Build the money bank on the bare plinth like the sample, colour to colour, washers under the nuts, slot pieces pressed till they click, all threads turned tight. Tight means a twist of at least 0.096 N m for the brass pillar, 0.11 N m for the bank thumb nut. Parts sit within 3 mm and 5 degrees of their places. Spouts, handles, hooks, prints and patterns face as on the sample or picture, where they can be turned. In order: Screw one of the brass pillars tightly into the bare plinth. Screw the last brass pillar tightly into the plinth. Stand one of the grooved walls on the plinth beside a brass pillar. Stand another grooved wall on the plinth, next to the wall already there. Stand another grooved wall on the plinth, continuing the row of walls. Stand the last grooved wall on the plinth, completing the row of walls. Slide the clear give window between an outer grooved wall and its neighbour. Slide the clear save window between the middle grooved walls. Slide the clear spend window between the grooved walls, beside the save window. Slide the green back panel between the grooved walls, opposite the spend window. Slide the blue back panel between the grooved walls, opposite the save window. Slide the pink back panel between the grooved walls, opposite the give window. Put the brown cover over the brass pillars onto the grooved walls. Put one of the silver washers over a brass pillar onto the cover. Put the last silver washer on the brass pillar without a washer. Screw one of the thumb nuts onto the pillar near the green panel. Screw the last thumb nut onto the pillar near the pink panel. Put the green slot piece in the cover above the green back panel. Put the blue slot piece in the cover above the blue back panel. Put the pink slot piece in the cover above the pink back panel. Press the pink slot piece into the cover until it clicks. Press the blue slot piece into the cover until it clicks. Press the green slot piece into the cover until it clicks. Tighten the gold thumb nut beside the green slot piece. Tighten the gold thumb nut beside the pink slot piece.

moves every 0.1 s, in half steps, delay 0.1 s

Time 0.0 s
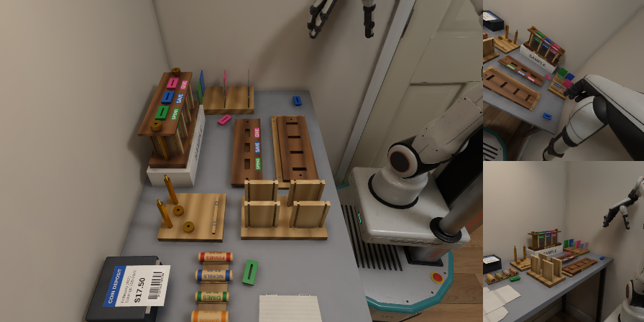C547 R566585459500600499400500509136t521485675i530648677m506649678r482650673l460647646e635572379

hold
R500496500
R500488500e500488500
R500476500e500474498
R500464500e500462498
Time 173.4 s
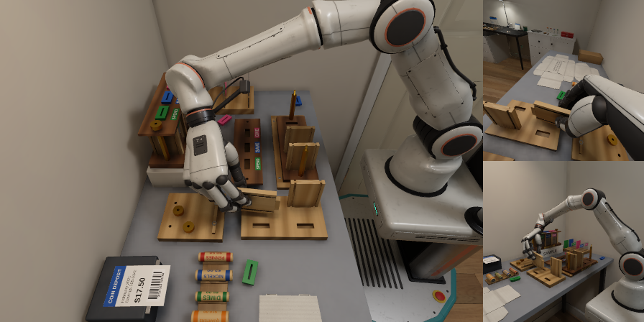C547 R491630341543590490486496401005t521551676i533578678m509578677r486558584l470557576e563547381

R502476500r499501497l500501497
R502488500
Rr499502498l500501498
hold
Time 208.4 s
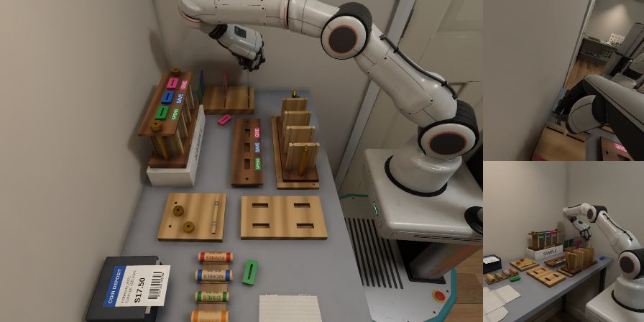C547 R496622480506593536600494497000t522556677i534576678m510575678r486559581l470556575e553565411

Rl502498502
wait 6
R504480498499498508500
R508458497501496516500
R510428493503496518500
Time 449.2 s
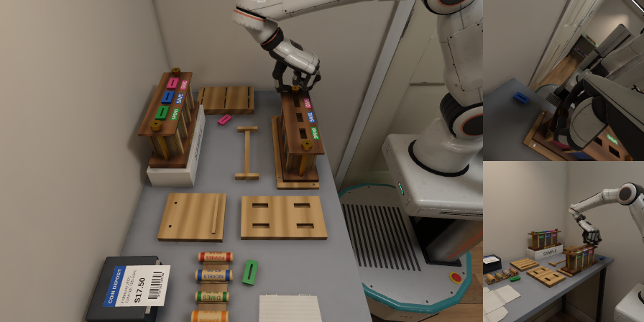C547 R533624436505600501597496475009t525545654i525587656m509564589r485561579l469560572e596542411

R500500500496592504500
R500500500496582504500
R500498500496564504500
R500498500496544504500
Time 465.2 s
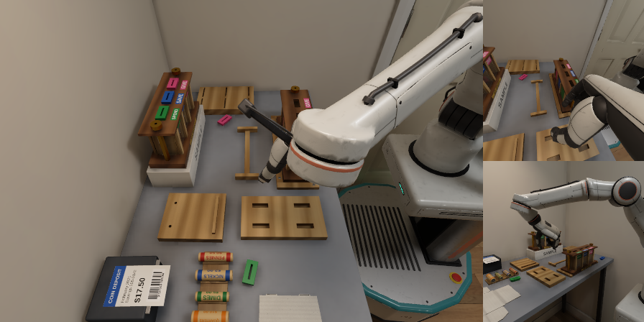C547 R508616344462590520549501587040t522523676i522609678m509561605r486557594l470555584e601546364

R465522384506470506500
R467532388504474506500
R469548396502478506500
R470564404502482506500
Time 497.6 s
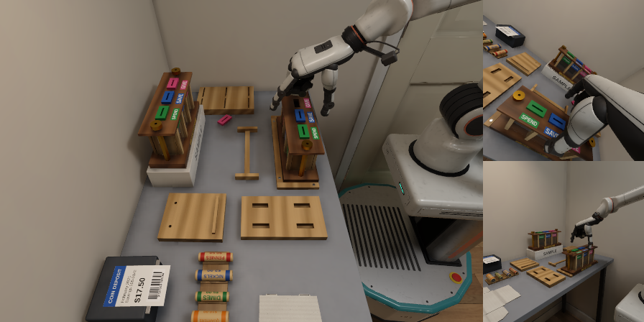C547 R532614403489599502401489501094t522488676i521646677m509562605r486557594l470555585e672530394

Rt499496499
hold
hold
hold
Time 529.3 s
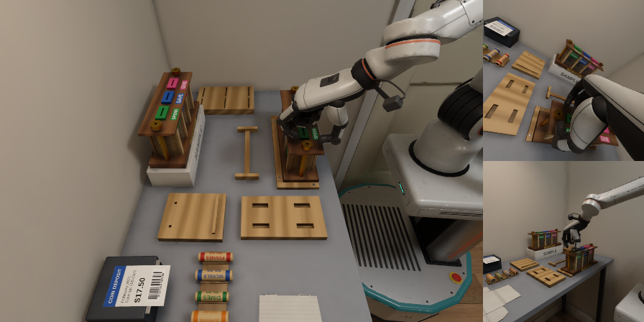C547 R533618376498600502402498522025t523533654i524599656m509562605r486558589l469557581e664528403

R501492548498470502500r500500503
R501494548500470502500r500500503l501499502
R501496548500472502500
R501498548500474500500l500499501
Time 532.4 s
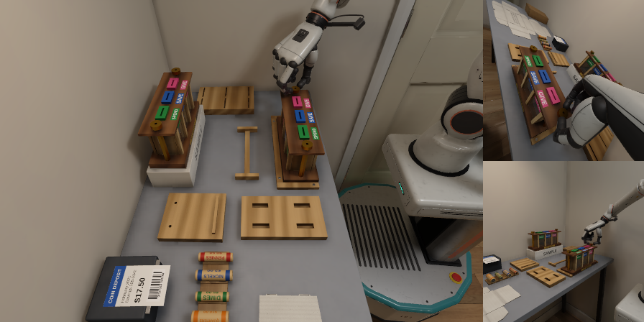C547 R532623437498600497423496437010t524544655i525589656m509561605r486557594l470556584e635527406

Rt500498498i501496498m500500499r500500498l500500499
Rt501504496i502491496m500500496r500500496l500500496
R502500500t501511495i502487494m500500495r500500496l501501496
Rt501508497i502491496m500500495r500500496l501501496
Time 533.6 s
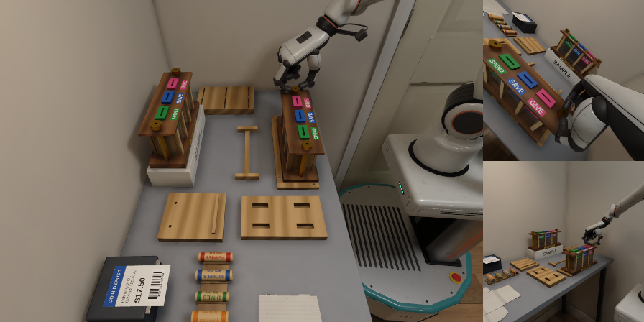C547 R532624438498600499401498487008t521544653i525585656m509562590r486559581l469559573e649526396

R504498498502544502500
R504498500502538502500
R504498500502538500500
R504498500502538500500
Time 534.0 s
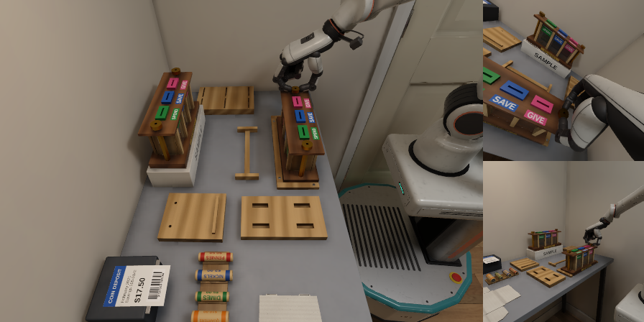C547 R533624438498600500402498518009t521544654i525585656m509564589r486560580l469559572e656527393

R504500500502536500500
R504500500502536500500
R504498500502536500500t507512495m500500499r499501499
R504498500502536500500
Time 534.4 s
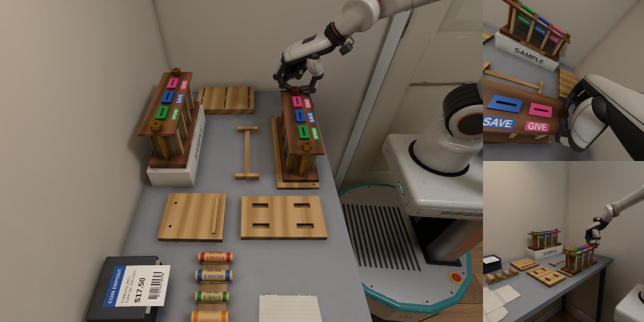C547 R533624438498600501410498543009t521544654i526585656m509564589r486560579l469559572e659527393

R504500500500536500500
R504500500500536500500
R504498500502530500500
hold
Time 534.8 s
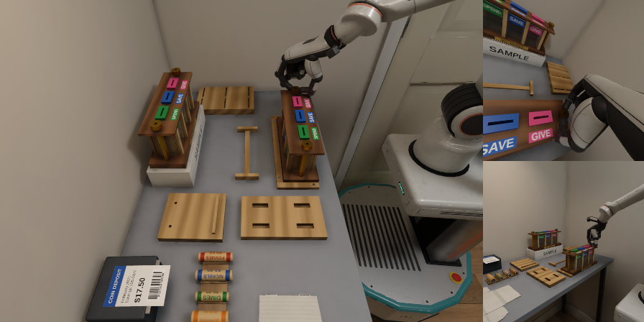C547 R533624438498600502422497563009t521543654i526585656m509564589r485561579l469559572e659527394

hold
hold
R502498500500516500500t507514495i502487494r500501500
R504498500500530500500t508515495i502486494
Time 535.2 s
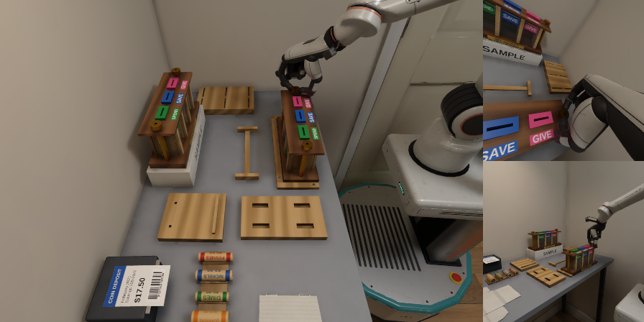C547 R533624438498600502426497567009t521543653i526585656m509564589r485561579l469559572e658527395

R504498500500544500500i502486493
R504500498500556500500
R500500496500560500500
R496498494502560498500
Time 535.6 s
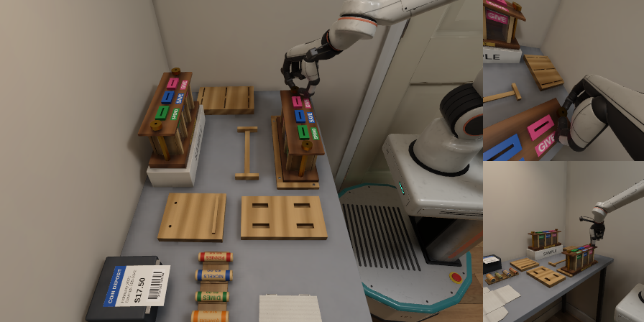C547 R535624438498600502456497590008t522544654i525584656m509564589r486561579l469559572e652526397

R496498494502550498500
R496498496502538498500
R498498498500522498500
hold
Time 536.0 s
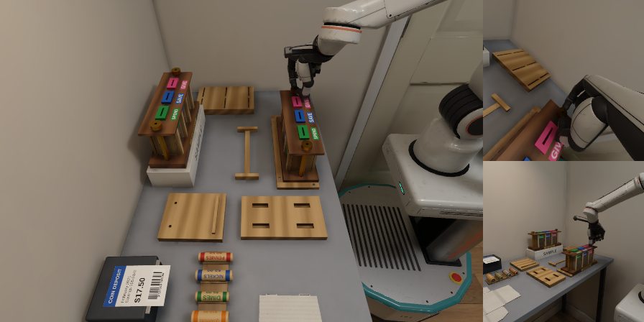C547 R535624438500600503482497598008t522545654i525585656m509564589r486561579l469559572e644526398

hold
Rt506510496i502489495
R494498498t502503499i501496499
Rt500499500i500501500
Rt500499500
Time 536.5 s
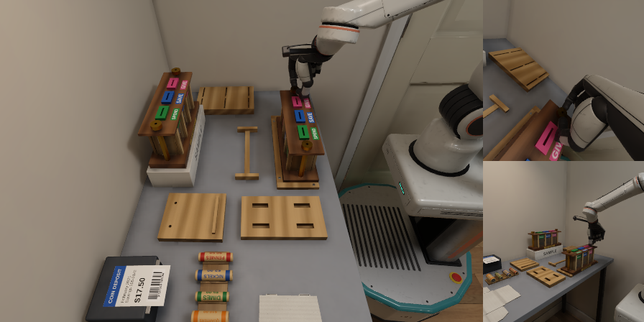C547 R534624437500600503483497598010t521543654i525587657m509564589r486561579l469559572e643526398

Rt501498500i500501499
R498496498t501497500i500501499
R500484498t501494501i499506500m500499503r500499502l500499502
R500468500t501488502i498513500m500499508
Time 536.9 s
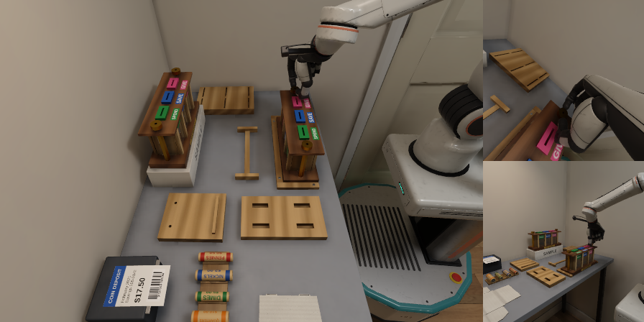C547 R534622437500600503483497598015t522540654i525590656m509563589r486561580l469559572e643526398

R502448500t498487510i497517507m500497510r500497508l500499506
R506432500t498487517i497517517m500499510r500498505l501497509
R510424499t500491518i499508516m500500508r500496506
R514426497t502496510i500503510r500498505l501500504
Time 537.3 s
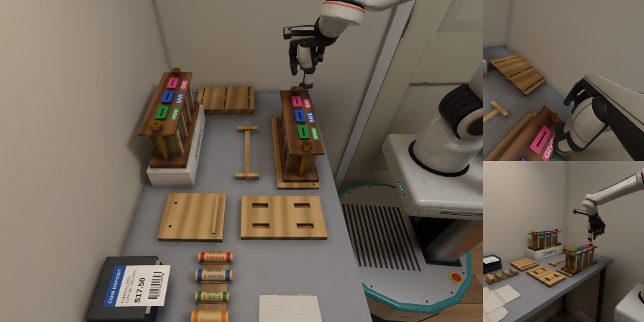C547 R535607437500600504483496598042t521522674i521610674m509561603r486556588l469556582e648526398

R518430495i500501504m500501503l501500503
R520440495t501499500r500500503
R516456497t500500499r500501502
R512470499498500500500t500499500r500501502
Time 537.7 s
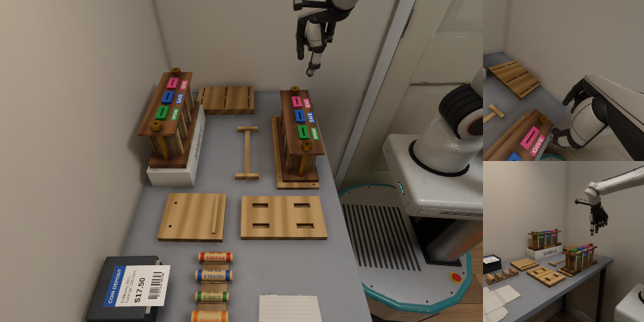C547 R539595436500600504483496598043t522522675i521612677m509562605r486556592l469556584e653526398

R506486500t499498501r500501502
R502496500500500500500
Rt500499500
hold
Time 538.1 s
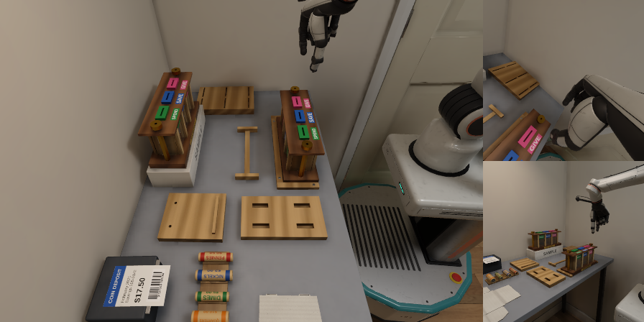C547 R539594436500600503483497598045t521520676i521612677m509562605r486557594l470556584e654526397

hold
hold
hold
hold
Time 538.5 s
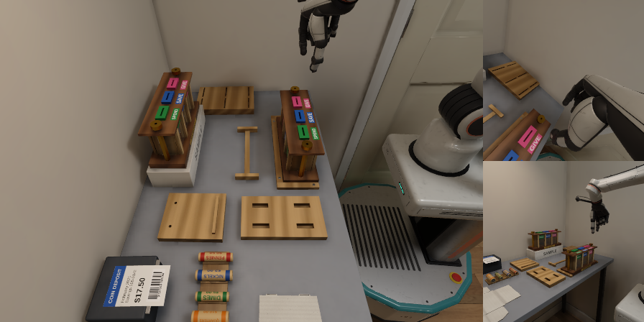C547 R539594436500600503483497598045t522520675i521612677m509562605r486557594l470556584e654526397

hold
hold
hold
hold
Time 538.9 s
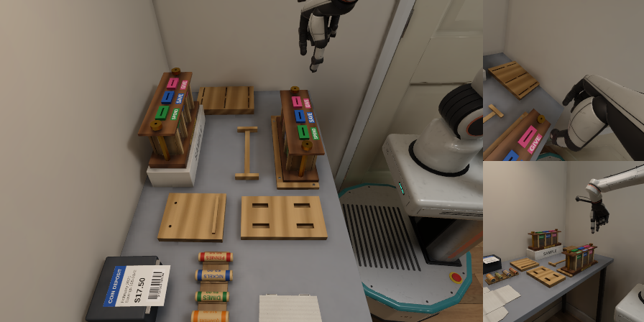C547 R539594436500600503483497598045t522520675i521612677m509562605r486557594l470556584e654526397

done
